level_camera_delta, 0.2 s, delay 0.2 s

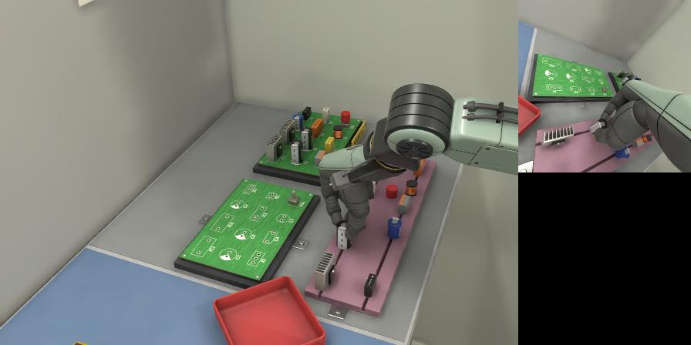R 93 548 660, 0 100 -1, -40 0 92, 8, tips 20 36 148, 21 75 150, 8 52 87, -13 49 77. Base. Camera 603, -4 56 83, 100 7 0

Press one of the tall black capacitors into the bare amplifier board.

R497491499500500500492t500512497i501489497m500500494r500500495 B500500500
